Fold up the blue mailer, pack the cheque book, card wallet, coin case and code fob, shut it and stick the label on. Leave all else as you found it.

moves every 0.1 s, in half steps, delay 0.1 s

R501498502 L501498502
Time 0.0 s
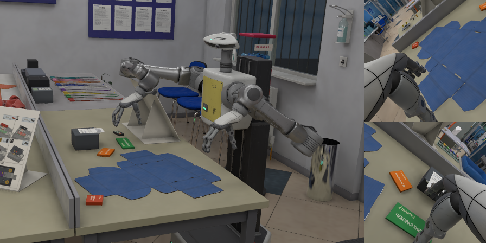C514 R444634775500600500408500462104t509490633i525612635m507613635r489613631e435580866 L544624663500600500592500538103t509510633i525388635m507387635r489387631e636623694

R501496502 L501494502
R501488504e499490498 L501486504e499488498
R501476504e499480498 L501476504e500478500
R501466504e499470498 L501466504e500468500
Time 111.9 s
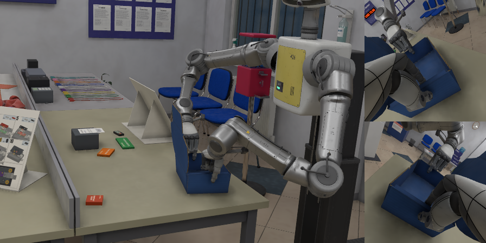C514 R520647697506598480517479404000t517542632i518560635m507549567r488546560e526560803 L536647639498599513520513403000t517459632i518441633m507451569r489454561e619621581

R520508504468498498500t506537479 L499500498532500507500t506463480m500500499
R520506504470498497500t505536480 L500500500532500507500t506465481
R517506501478500497500t505535480i508461476 L501500502523498505500t506465481r500500499
Rt505535480i509461476 L501498504511498503500t505465481i505530483
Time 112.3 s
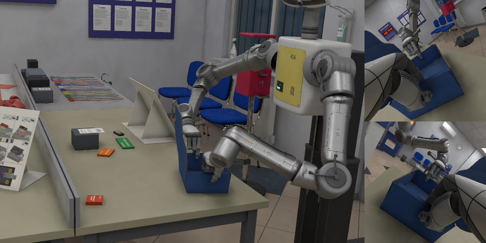C514 R524647698509590458518457412000t518544631i517562635m507549567r488546560e541577812 L536647639493593535519536409000t517458632i519440634m507451568r489453561e625622582

R506504494494500500500t505534481 L499498504t505466481
Rt505534481 Lt506466481
Rt505534481 Lt506466481
Rt505534481 Lt506466481
Rt504533482i508461477 Lt505467482
Rt503526487i507467483 Lt505473487i504523488
Rt502519492i505475488 Lt504481492i502516493m500500499
R506508494500500500500t501514495i503480492 L502504506t503486495i501510496
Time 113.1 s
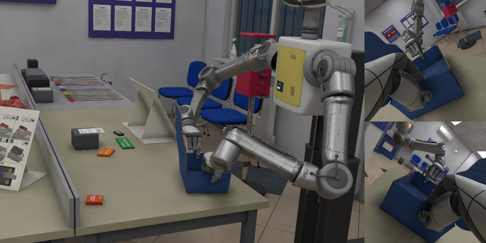C514 R524647698509589456517455413000t518544631i517562635m507549567r488546560e544580813 L536647639492592537519538409000t517458631i518439634m507451568r489453560e626622582

R506514494504500501500t501511497i503484494 L502510506500500500500t503489497i501506498
R506518494507498502500t500508498i502486495 L502514506t503491498i500504499
R504524494507498502500t500506499 L501518504497500499500t503493498i500502499m500500501
R504530494509500501500t500505500i502488496 L502522506497500499500t503494499i500502499
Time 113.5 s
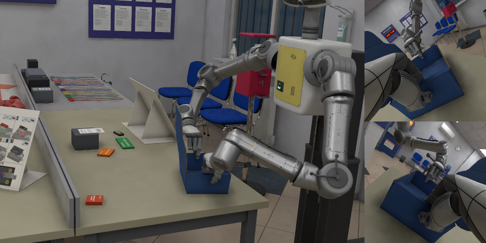C514 R524647698508591459518458411000t518543631i517563635m507549567r488546560e542578812 L536648639492593537519537409000t517459632i518438634m507451567r489453560e626622582

R504528494509500501500t500505499i502489496 L502522506497500499500t502496499i500502499
R503524497509500501500t500505499i502490497 L503520503497500499500t502496499
R503528497507500502500t500505499 L503522503t500497500i501504499
R504528499504500501500t500505499i501491497 L503524503t500498500
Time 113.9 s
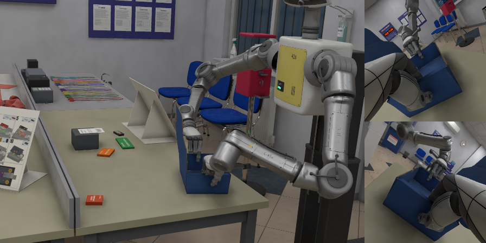C514 R525650698507593464519464409000t517541633i517562635m507550566r488546560e538575810 L536650639492594534519535408000t517459632i517437634m507451567r489453560e626622583

R504528499t500504499 Lt499498500
Rt500504499 Lt499497499
Rt500504499 L503522503497500497500t500497499i500503499
Rt500504499 Lt500497499
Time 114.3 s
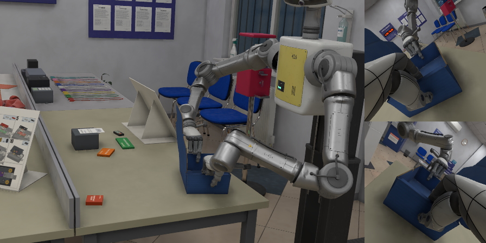C514 R524650698506594465519465408000t517541633i517562635m507550566r488546560e538575810 L536650639492593535519536408000t517460633i518437634m507451567r489453560e626622583

Rt500504499 Lt500497499
Rt500504499 Lt499497499
R504530499 L503526503t500496499i501504499
R504534499 L503530503t500496500
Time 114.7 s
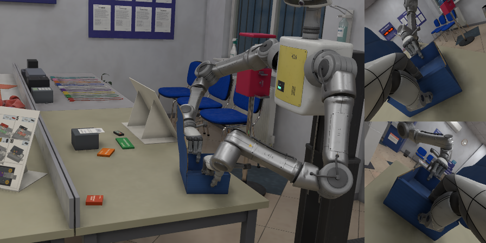C514 R524650698506594465519465408000t517540633i517562635m507550566r488546560e538575810 L536650639492594534519535408000t517460632i518437634m507451567r489453560e626623583

R504534499 Lt500496500i500504499
Lt500496499
Lt500496499
Lt500495499
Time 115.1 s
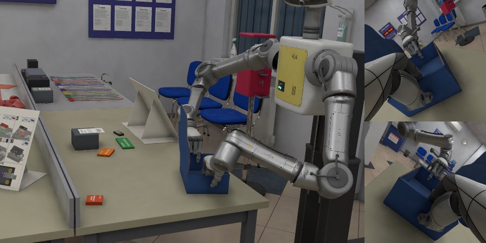C514 R525650698506594465519465408000t517540633i517562635m507550566r488546560e538575810 L536650639491594534519535408001t517461633i517438634m507450566r489453560e626623583

L503528501t500495499
Lt500495499
Rt500504499i501493498 Lt500496499m500501501
Rt500502499i500497499 Lt500498499i500502499
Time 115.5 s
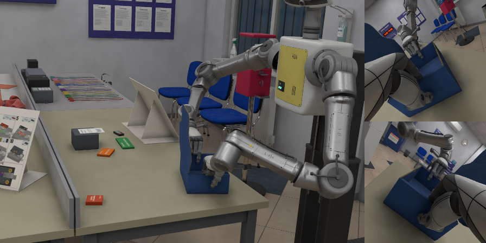C514 R525650698506594465519465408000t517540633i517562635m507550566r488546560e538575810 L537650639491594533518535408001t517461633i517438634m507450566r489453560e626623583

R502530499504502499500t500499500i500501500m500500501 L501524502501502496500t500501500i500499500m500500501
R502526499504506499500 L501522502500504494500
R503522501503506497500t500499500 L501516502498506494500t500501500i500499500m500500501
R503518501503506497500t500499500i500501500 L501512502499506496500t500501500i500499500e491502505
